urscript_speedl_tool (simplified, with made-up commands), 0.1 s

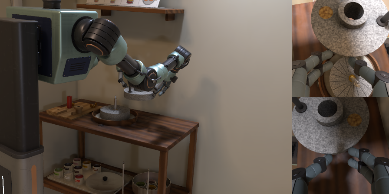R 76 446 1763, -44 86 26, 52 1 86, 28, tips 0 -23 146, 12 22 147, -12 21 146. L -63 447 1871, 35 87 -36, -70 -2 -72, 28, tips 0 23 146, 12 -22 147, -12 -21 147. Base. Camera 1490, 1 26 97, 100 -5 0

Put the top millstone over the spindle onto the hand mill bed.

right: speedl(in_tool([0.000, 0.000, 0.000, 0.00, 0.00, 0.00]), a=5)
right: rq_move(230)
right: set_thumb([0.000, 0.000, 0.000])
right: set_index([0.000, 0.000, 0.000])
right: set_middle([0.000, 0.000, 0.000])
left: speedl(in_tool([0.000, 0.000, 0.000, 0.00, 0.00, 0.00]), a=5)
left: rq_move(229)
left: set_thumb([0.000, 0.000, 0.000])
left: set_index([0.000, 0.000, 0.000])
left: set_middle([0.000, 0.000, 0.000])
set_base([-0.001, 0.036, 0.00])
